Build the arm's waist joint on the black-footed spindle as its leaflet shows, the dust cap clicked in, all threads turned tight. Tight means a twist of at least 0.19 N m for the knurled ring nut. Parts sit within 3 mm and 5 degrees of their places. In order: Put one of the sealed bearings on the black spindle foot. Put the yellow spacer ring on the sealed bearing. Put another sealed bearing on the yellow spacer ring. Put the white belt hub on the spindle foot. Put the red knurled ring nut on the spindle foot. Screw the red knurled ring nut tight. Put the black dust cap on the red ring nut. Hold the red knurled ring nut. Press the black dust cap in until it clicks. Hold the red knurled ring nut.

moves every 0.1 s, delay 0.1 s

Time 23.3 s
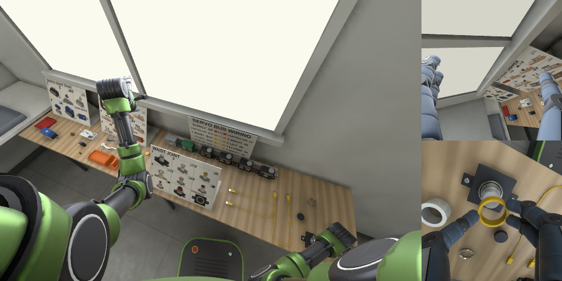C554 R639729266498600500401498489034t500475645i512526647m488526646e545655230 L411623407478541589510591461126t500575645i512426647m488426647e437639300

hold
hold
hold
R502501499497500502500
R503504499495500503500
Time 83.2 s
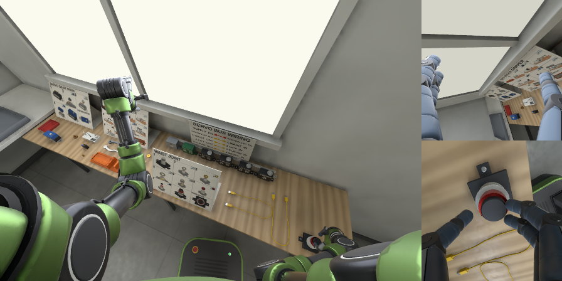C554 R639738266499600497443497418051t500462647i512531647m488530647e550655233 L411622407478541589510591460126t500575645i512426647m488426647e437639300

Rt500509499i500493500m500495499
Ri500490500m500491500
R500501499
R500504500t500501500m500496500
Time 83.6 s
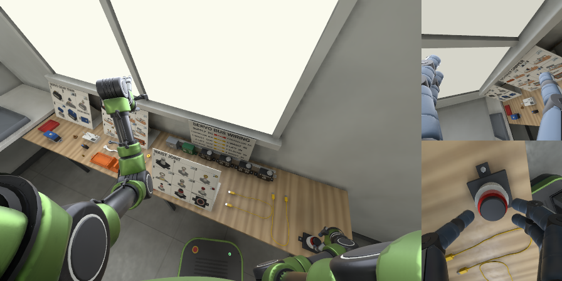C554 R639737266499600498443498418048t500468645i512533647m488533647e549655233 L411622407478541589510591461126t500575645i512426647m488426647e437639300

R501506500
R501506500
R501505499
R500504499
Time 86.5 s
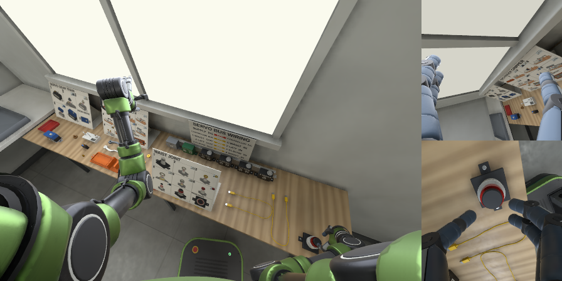C554 R638725266500600498443498418049t500467645i512533647m488533647e546655233 L411622407478541589510591461126t500575645i512426647m488426647e436639300

R463457485t500494500
R459464484
R463474485
R472481488
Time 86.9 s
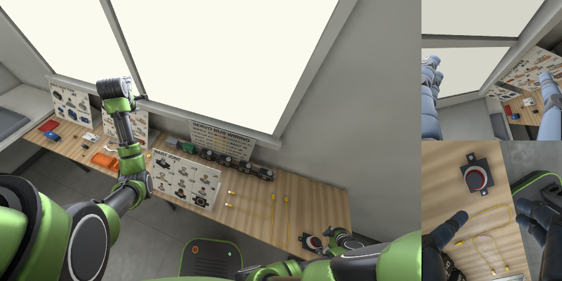C554 R626710261500600498443498418064t500459646i512540647m488540647e534652230 L411622407478541589510591461126t500575645i512426647m488426647e437639300

R484490492
R493495496
hold
hold
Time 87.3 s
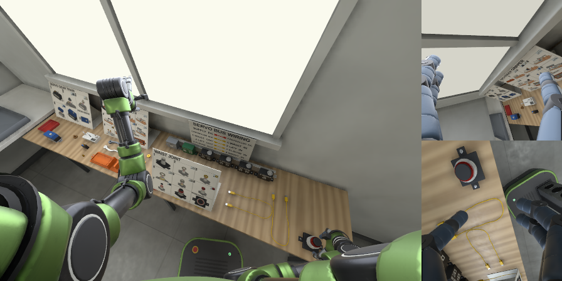C554 R621706259500600498443498418065t500459646i512540647m488540647e526650229 L411622407478541589510591461126t500575645i512426647m488426647e437639300

hold
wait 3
R501501499
hold
hold
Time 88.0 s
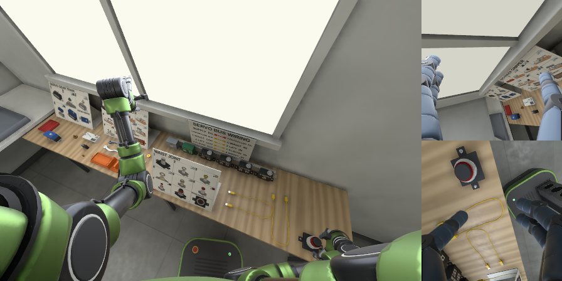C554 R620706259499600497443498418065t500459646i512540647m488540647e526650229 L411622407478541589510591461126t500575645i512426647m488426647e437639300

hold
hold
hold
hold
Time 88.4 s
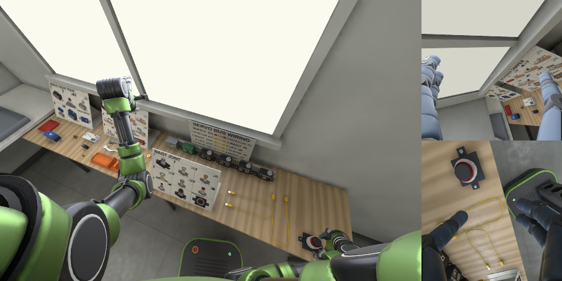C554 R621707259499600498443498418065t500459646i512540647m488540647e526650229 L411622407478541589510591461126t500575645i512426647m488426647e437639300

hold
hold
hold
hold
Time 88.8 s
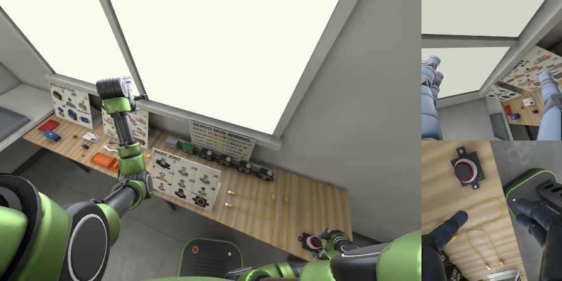C554 R621707259499600498443498418065t500459646i512540647m488540647e526650229 L411622407478541589510591461126t500575645i512426647m488426647e437639300

done
